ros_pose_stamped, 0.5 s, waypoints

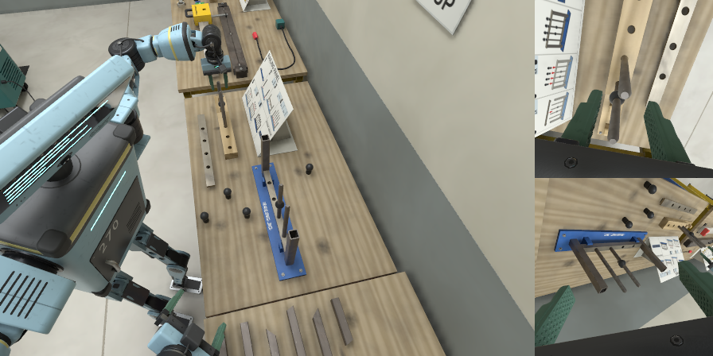R 410 -192 380, -3 76 -65, -85 33 42, 110. L 176 682 279, 1 -1 -100, -91 -41 0, 46. Base. Camera 578 -290 1088, -11 56 -82, 98 20 0
right_pose: {position: {x: 0.4095, y: -0.1916, z: 0.3803}, orientation: {x: -0.445, y: 0.791, z: 0.373, w: 0.193}}
right_gripper: {position: 0.1100}
left_pose: {position: {x: 0.1758, y: 0.6819, z: 0.2786}, orientation: {x: 0.840, y: -0.543, z: 0.006, w: 0.001}}
left_gripper: {position: 0.0457}
base: {forward: 0.0000, left: 0.0000, turn_left: 0.000}

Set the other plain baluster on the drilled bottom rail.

right_pose: {position: {x: 0.4095, y: -0.1916, z: 0.3808}, orientation: {x: -0.445, y: 0.791, z: 0.373, w: 0.193}}
left_pose: {position: {x: 0.1756, y: 0.6809, z: 0.2122}, orientation: {x: 0.840, y: -0.543, z: 0.005, w: 0.001}}
base: {forward: 0.0001, left: 0.0002, turn_left: 0.000}
